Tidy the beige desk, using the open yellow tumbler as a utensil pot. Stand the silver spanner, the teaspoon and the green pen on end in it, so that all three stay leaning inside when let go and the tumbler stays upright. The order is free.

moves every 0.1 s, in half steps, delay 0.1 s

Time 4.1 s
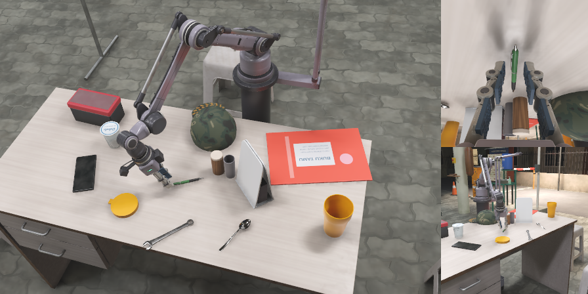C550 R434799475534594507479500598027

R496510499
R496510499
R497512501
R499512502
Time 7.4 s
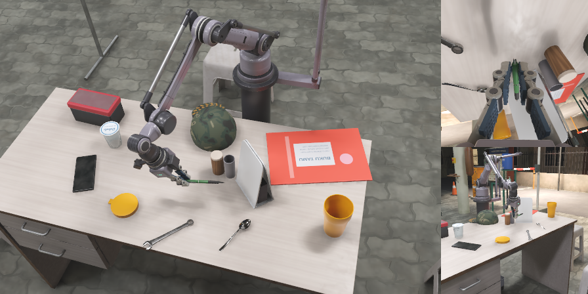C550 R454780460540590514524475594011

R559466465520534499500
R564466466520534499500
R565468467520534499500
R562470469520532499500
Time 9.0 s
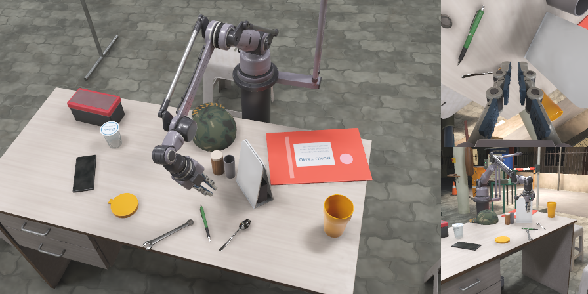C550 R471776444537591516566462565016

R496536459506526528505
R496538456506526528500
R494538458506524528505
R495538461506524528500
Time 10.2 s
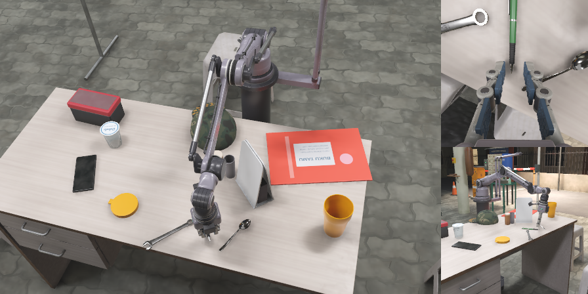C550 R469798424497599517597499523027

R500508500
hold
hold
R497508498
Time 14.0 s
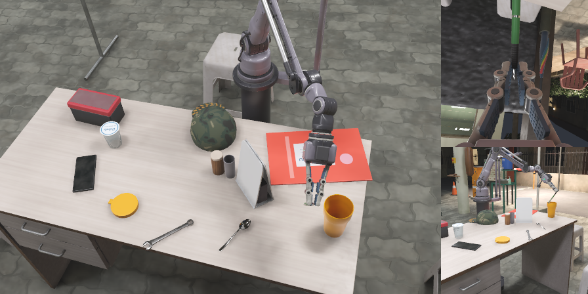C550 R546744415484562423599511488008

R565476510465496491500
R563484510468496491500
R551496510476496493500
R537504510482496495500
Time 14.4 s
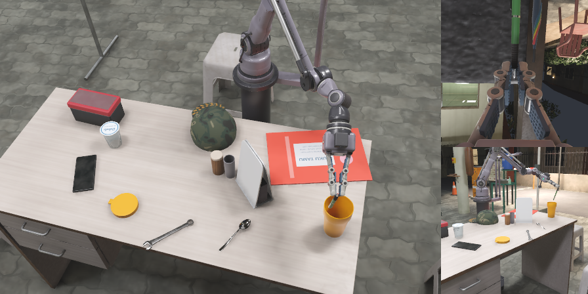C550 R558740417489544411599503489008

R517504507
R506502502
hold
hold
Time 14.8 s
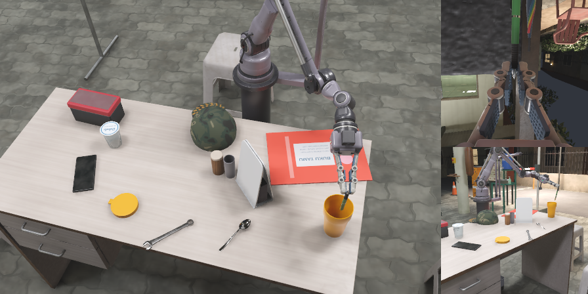C550 R563740418491536407600500491008

R499522504
R499546509
R501564513
R502576516
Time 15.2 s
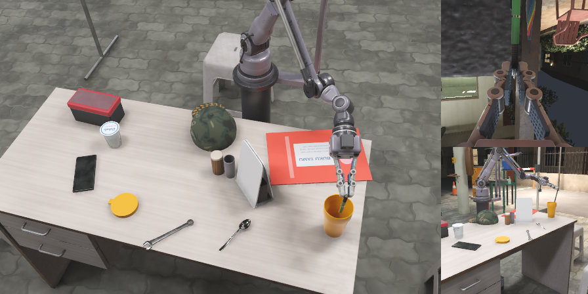C550 R563748420491536407600500491008

R502582516
R500580514
R500574514
R501564513
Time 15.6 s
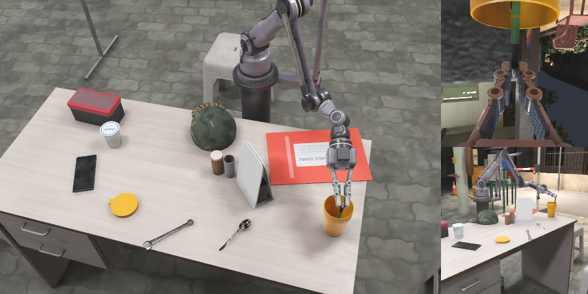C550 R564765423492536407600500491008

R502554511
R502544508
R500532507
R499522504
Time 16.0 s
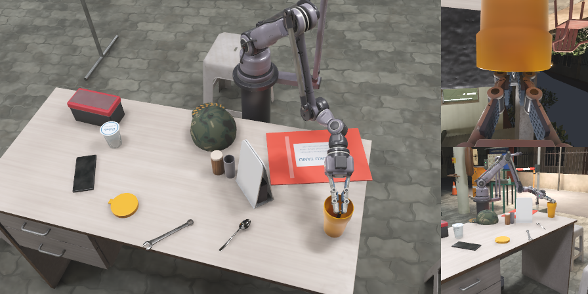C550 R564774425491536407600500491008

hold
R500506500
hold
hold
R500500500500500500500
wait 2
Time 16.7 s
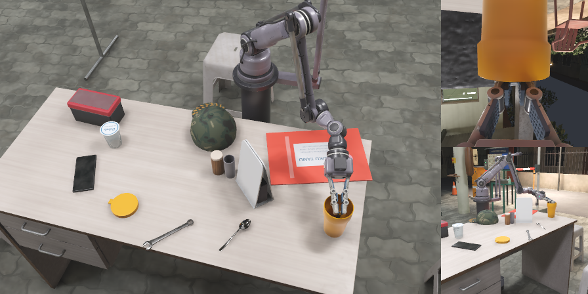C550 R564775425492536407600501491008

hold
R500500500
hold
hold
hold
R500500500500500500512
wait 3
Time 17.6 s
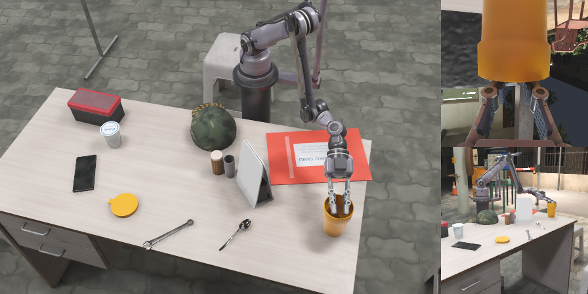C550 R564775425491535407600501491020

R501498503
R500490514501500498500
R498478528503502499500
R491462539507504497500
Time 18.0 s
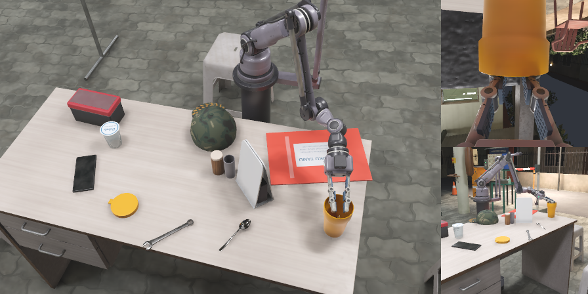C550 R564774427492536407600500491020

R478452541512506496500
R458464523521512494500
R441482502527516492494
R436496488529518488500
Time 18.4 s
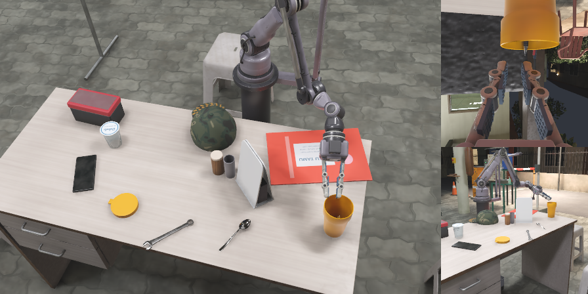C550 R556766433486550414598497482016

R440504486530518487494
R445512485532518488500
R448518487532516488500
R454522486532516488497
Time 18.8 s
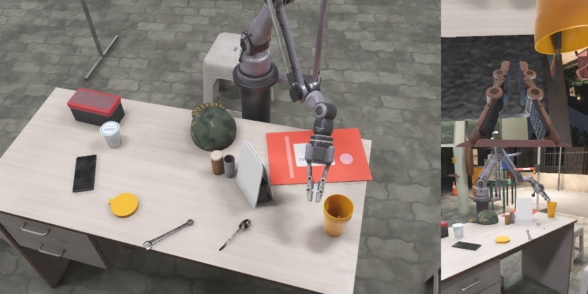C550 R544768431482570431595493469010

R457524488532516488500
R457526488530516487500
R457526488530516487500
R459526490532514485500
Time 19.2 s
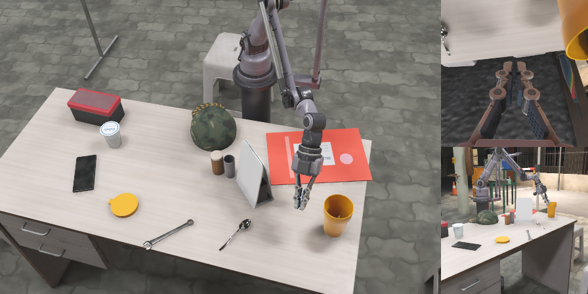C550 R534774428483585451589493456004

R459524492533514483500
R459524492531514482500
R458524494531512482500
R457524496531510482500
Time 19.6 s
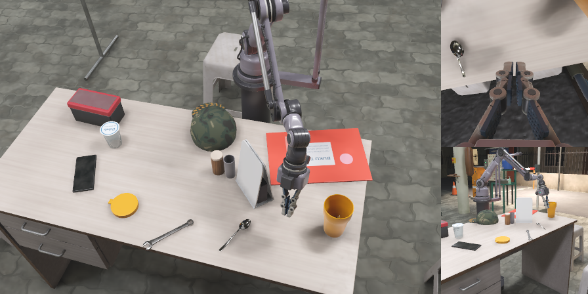C550 R526779427491596474584493446004

R457524496530510479500
R457524496530510479500
R456526497530510479500
R459526497530510479500
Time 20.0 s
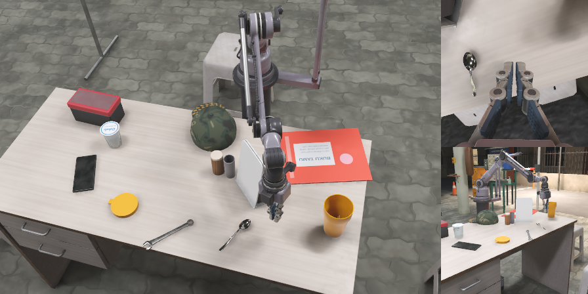C550 R517785426506600496578493438004

R461526498530508479500
R462528499529508481500
R464532500527508482500
R469538503523506484500
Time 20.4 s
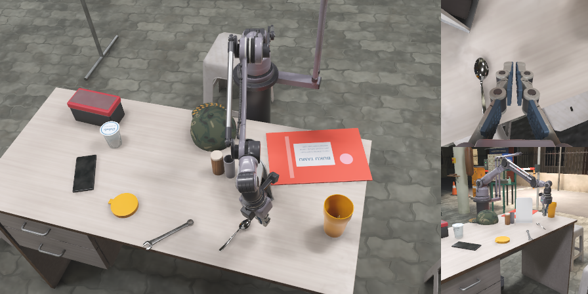C550 R509790426519597514574495432004

R476544503519504486500
R486544503511502491500
R492536502505502496500
R497520501
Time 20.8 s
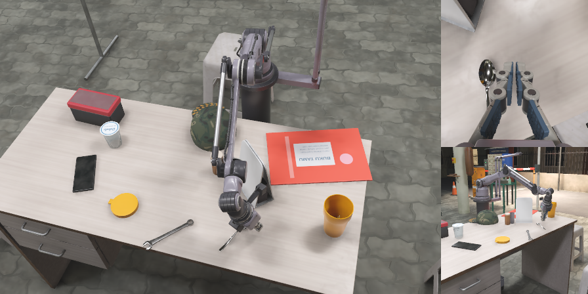C550 R505799427529593524571496430004

R500506500
hold
hold
R497510498
R492518497500502500500
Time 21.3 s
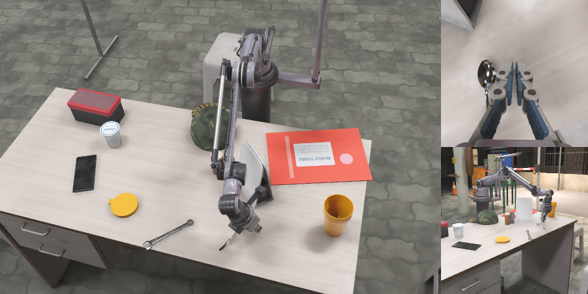C550 R505800427529593524571496430004

R494518498
R497514501
R495508504
R490504508
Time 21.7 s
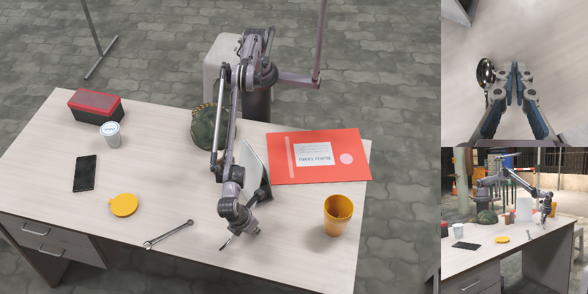C550 R504804426529593524570496429004

R489502512500494500500
R490500515500486500500
R488500518500480500500
R487500520502478501500
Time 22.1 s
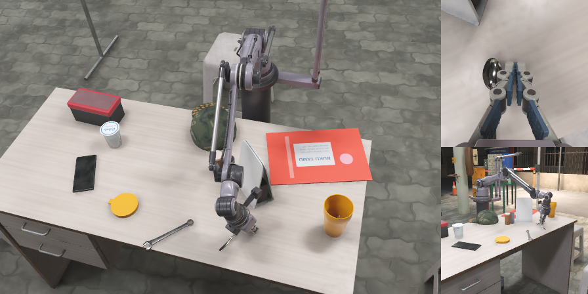C550 R502804429527593526575496434003

R485502519502478501500
R486502517500476500500
R483502518500476500500
R483500518502478501500
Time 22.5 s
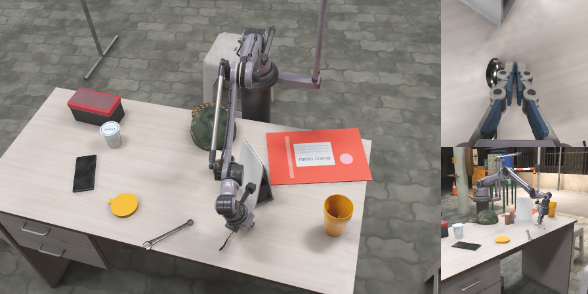C550 R498804433522593530585497448003

R482500517501478503500
R483500515500476500500
R481502514500476500500
R478502514502478501500
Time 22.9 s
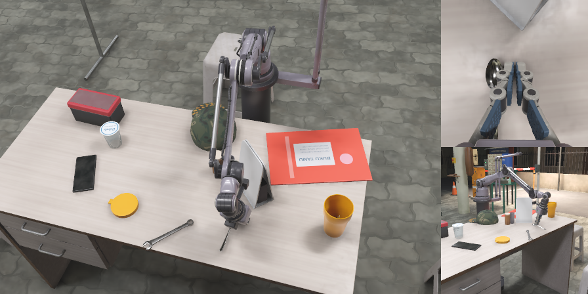C550 R495804436517593534592497461003

R478502514501478503500
R479500513499476502500
R478500512500476500500
R476502511502478501500
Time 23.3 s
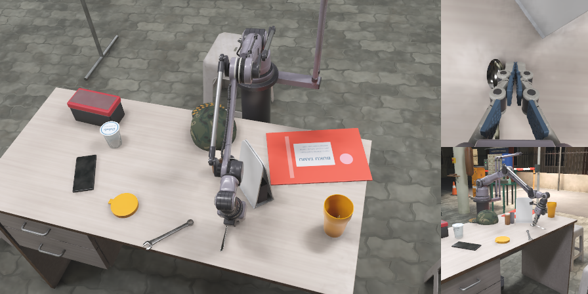C550 R491804439510593536597498478003

R477502509502478501500
R477502509499476502500
R476502508499476502500
R476502508500478500500
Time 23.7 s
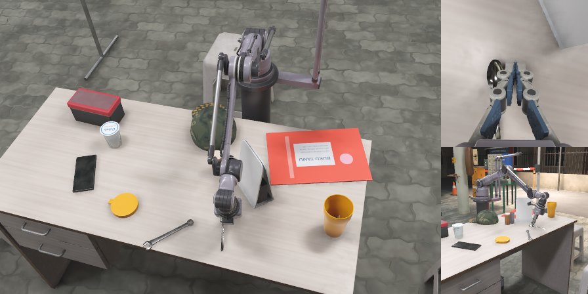C550 R485804442502593537600499497003

R474502507502478501500
R475502505501478503500
R478502504499482502500
R482500502500486500507
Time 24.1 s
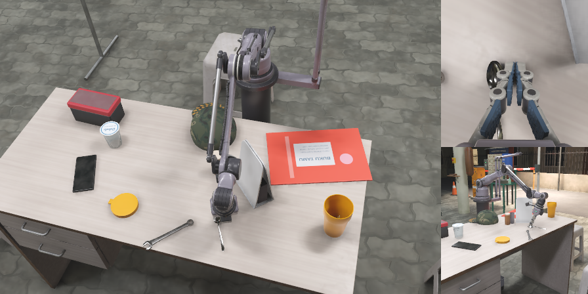C550 R480804443495593537599500513003

R489488502500492500500
R496474499499498502524
R496476499491500499500
R491486499482500495525
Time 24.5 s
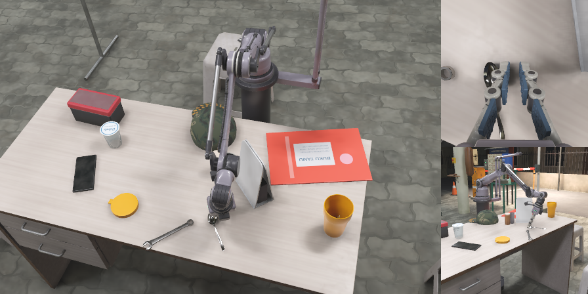C550 R478801443493593536598500518028

R486494500474500492500
R487498498469500492500
R484500499465500491500
R484500499464500493500
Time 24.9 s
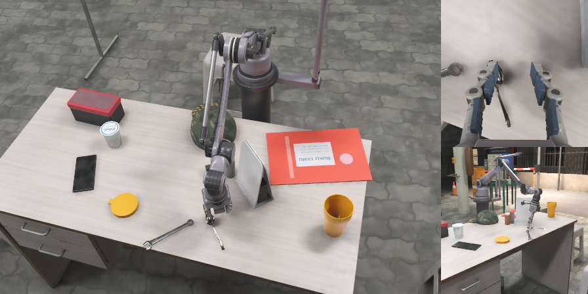C550 R475800443498599517598499519047

R483500501464500493500
R486500500464500493500
R487498501466500494500
R488498499468500493500
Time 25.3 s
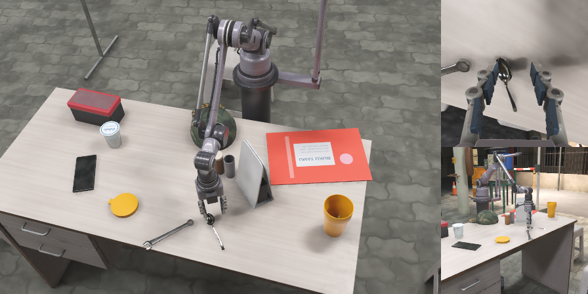C550 R472800443503599490598499519047

R490498501473500494500
R490500501476502496500
R494502501482500498500
R494504501488500497500
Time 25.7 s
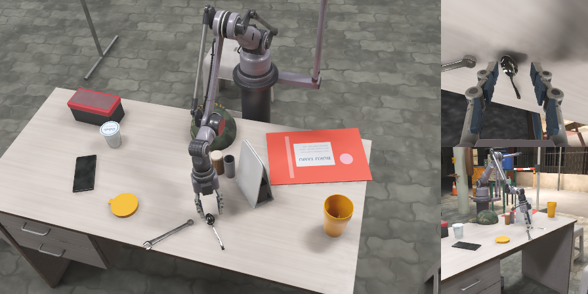C550 R470799444505596472598500518047

R497504501494500498500
hold
hold
hold
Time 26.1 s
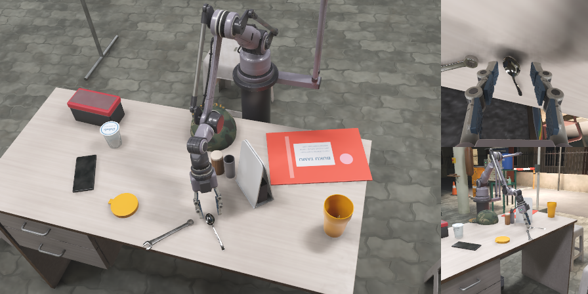C550 R470800444506594466598500519047

R499500497500492500500
R498500492500484500500
R495498489500480500500
R495498489500480500500
R495500489500482500500
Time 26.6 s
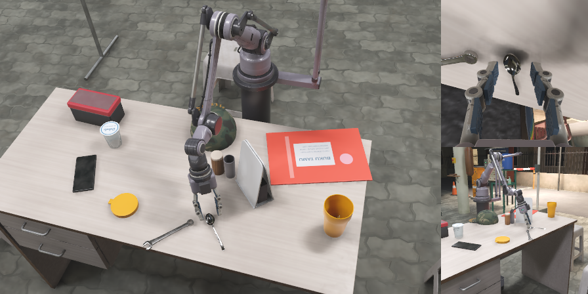C550 R469800442510594467595500530047

R497502493500486500500
R498502496500492500500
hold
hold
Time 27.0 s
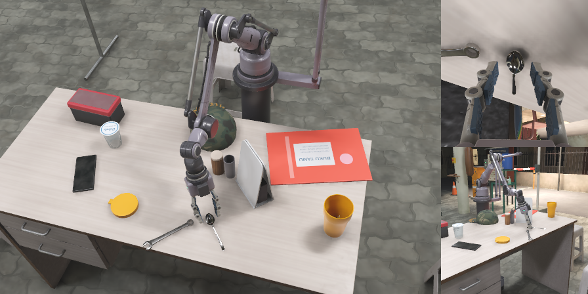C550 R468800441513594468593500538047

hold
R498508503500498500500
R497518505500496500500
R496520502
R497518501
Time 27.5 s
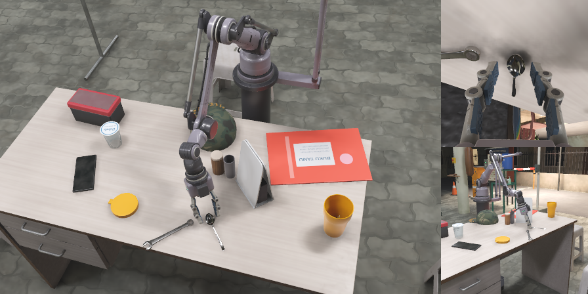C550 R468802441513594469592500539047

R499512502
R500506500
R500506500501500498460
R500506500501500498490
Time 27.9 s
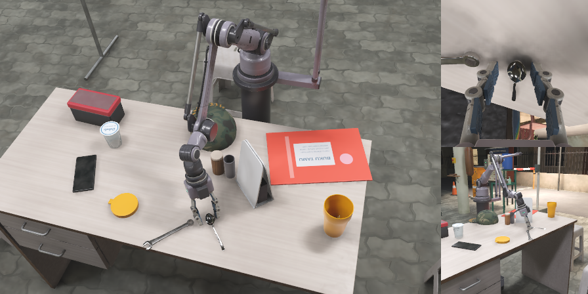C550 R468804441513594468592501539047

R502506501501500498460
R506508502501500498471
hold
hold
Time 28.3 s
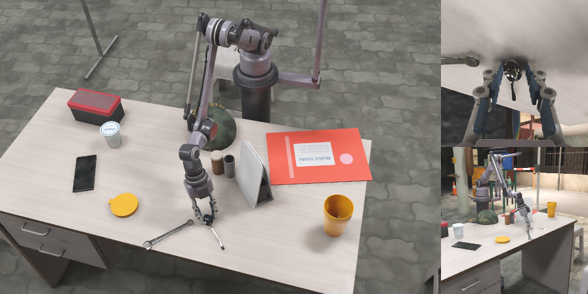C550 R467804442513594468592501539027

hold
hold
R504496498
R504480498501500498500
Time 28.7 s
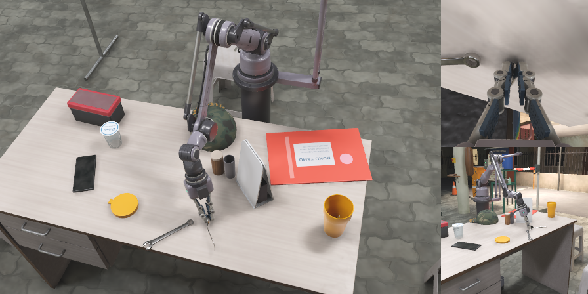C550 R467804442513594468592500539008

R511458495504504498500
R523438494509510494500
R540430491514516493500
R554430488519522489500
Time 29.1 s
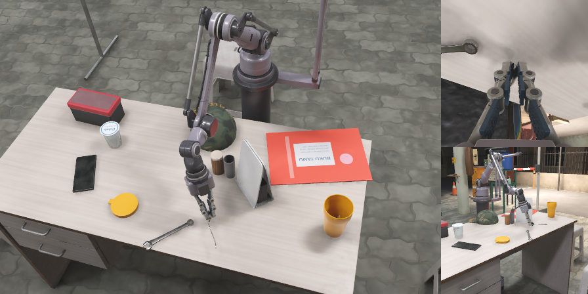C550 R470796441514595471593497536008

R565436486521524487500
R567442487522526488500
R568446488523526487500
R571446487523526487500
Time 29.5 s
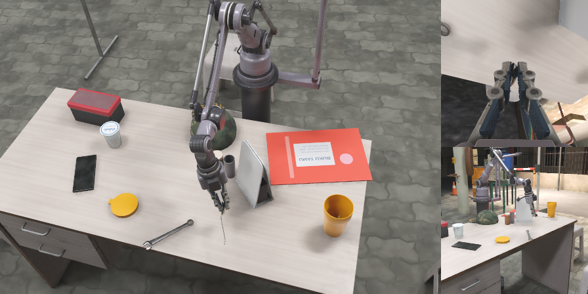C550 R484781437519597485597483515008

R574448487523526487500
R575448488525526488500
R577448489524526489500
R577450489524526489500
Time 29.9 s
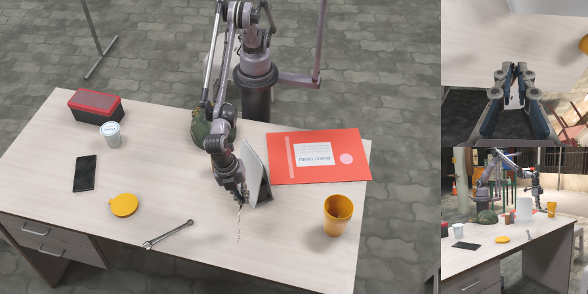C550 R500769434527596498596473492008

R577452489522526488500
R576452490524526489500
R579454493526526491500
R579454493526526491500
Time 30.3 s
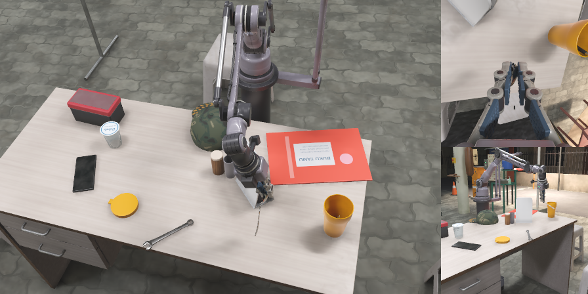C550 R515760432533594507591470472008

R579454493526526491500
R578454494526526491500
R578456494527524492500
R575458495527524492500
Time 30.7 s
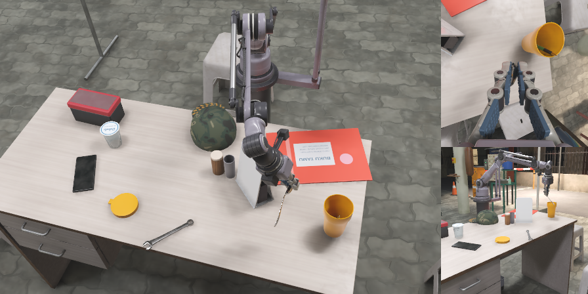C550 R534749430543588518580472447008

R577460496527524492500
R578464499527524492500
R575470502528524494500
R574476504528524494500
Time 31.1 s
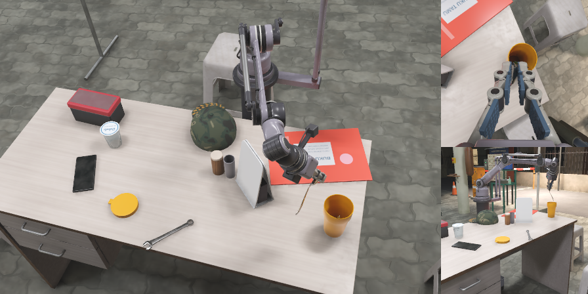C550 R548741429551582526569479431008

R573484505529524493500
R570492506529524493500
R568500507526524493500
R563504506525522495500
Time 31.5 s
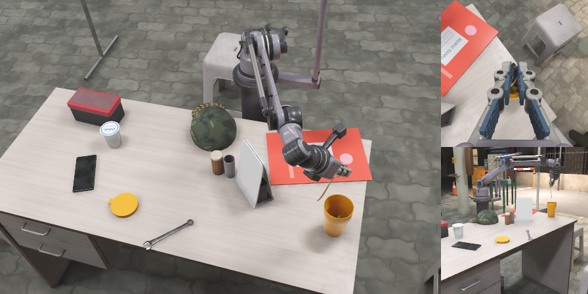C550 R566737429561572533553494415008

R552508505522518496500
R536514504519512496500
R522514503512508496500
R509506501506504499500
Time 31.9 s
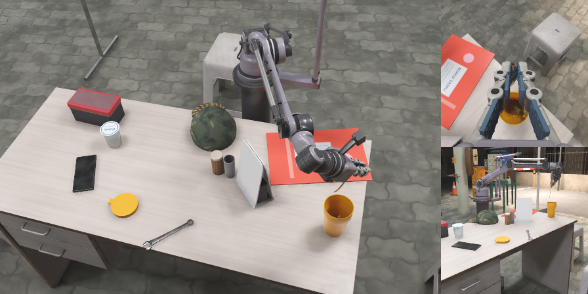C550 R576740430568564536543506410008

hold
hold
hold
R498496499496498492500
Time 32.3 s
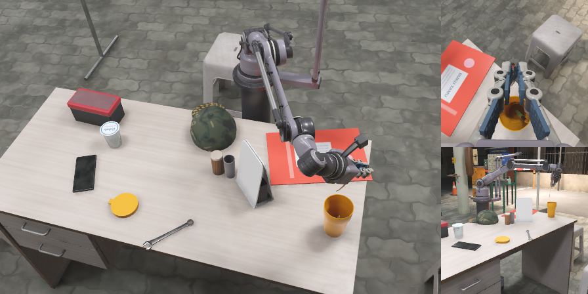C550 R577740430568563536542507409008

R494492498494498484500
R489488498492496476500
R489488498489496469500
R489496498489494466500
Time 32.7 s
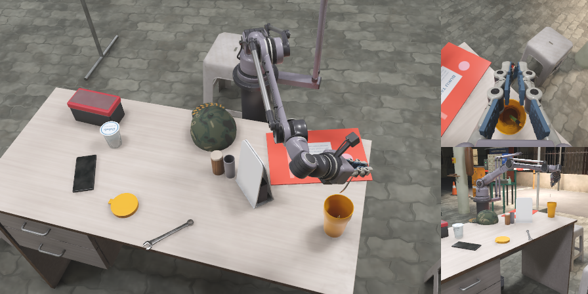C550 R575738430576556535544496410008

R488510497489494466500
R486538496492496476500
R485562497496498488500
R489566498
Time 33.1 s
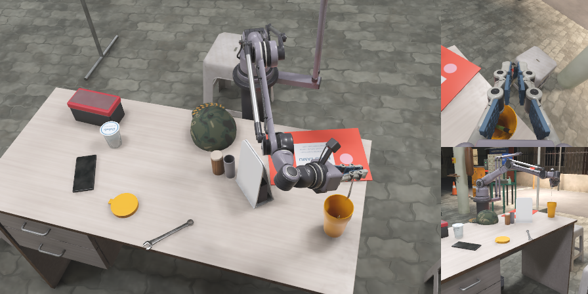C550 R572745430585541534544480413008

R489558498
R489552498499500502500
R488552497
R489552498
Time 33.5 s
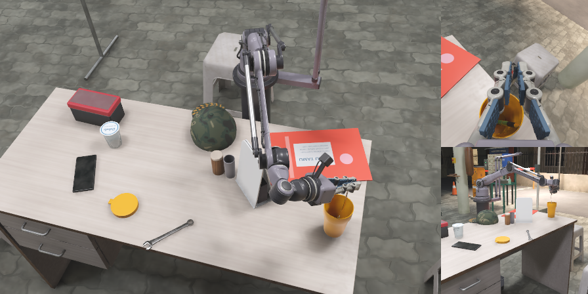C550 R570757429585541533544480413008

R489550498
R492550497
R491550496
R491548499
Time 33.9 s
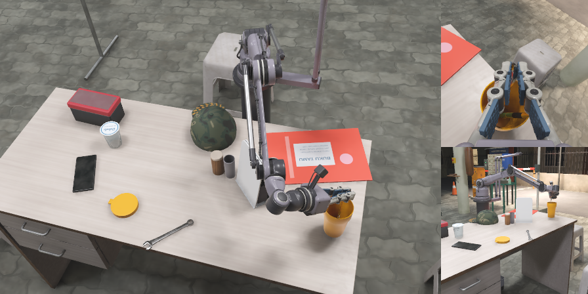C550 R568768429585541534544480413008

R491544499
R494534498
R494524498
R496514499
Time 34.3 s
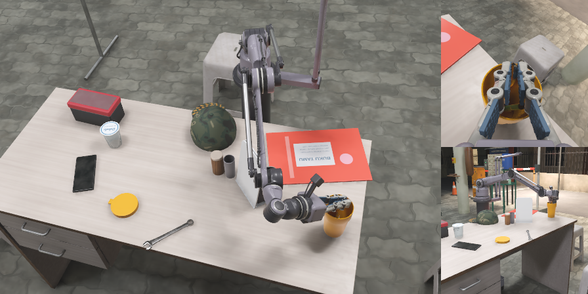C550 R567775428585541534544480413008

R498504499
hold
hold
R502500501500500500510
hold
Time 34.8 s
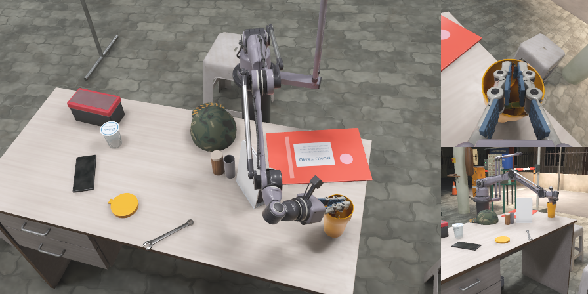C550 R566776428585541534544480413008

hold
hold
R497498498
R487486494
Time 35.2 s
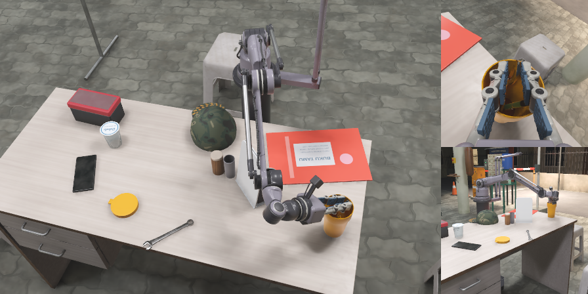C550 R566776428585541534544480413018

R475474491
R457462486498500503500
R440458482497502508500
R419472485493504517500
